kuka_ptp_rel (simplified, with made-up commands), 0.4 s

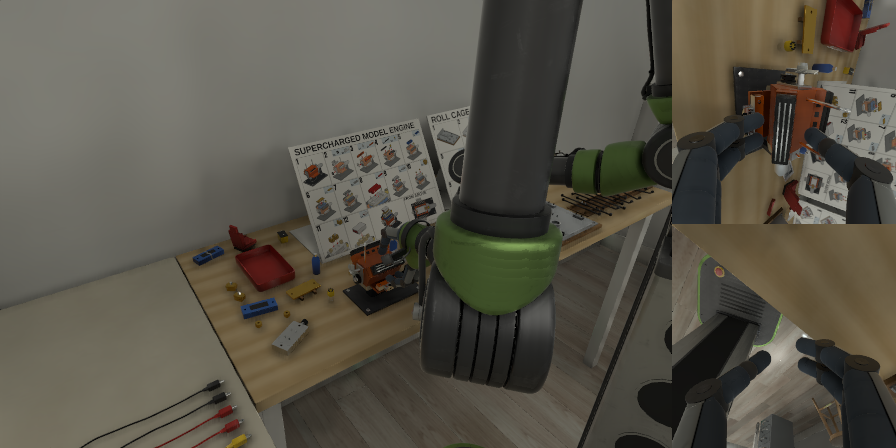R joints 1 -27 105 32 -103 68, 204 -175 842, -15 -7 -99, 43 -90 0, 26, tips 0 -22 145, 12 20 146, -12 21 146. L joints -68 -19 91 -96 -48 -73, 353 -54 893, 63 -22 -75, 70 -27 67, 41, tips 0 30 145, 12 -29 146, -12 -29 147. Torso joints 782. Base. Camera -36 601 1421, 55 -68 -50, -79 -61 -3

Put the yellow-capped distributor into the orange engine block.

R: GRIP(25.8)
L: PTP_REL {A1 -3.48, A2 -3.72, A3 9.71, A4 8.95, A5 -7.25, A6 -1.67}
L: GRIP(41.9)
